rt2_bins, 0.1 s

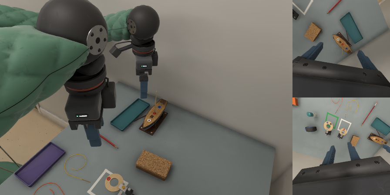R 776 -253 331, 2 0 -100, 0 100 0, 40. L 888 26 226, 2 -1 -100, 0 100 -1, 110. Camera 844 -514 665, 8 73 -68, 100 -7 4

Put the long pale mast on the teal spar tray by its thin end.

0 128 128 128 128 128 128 163 128 127 129 128 128 128 0
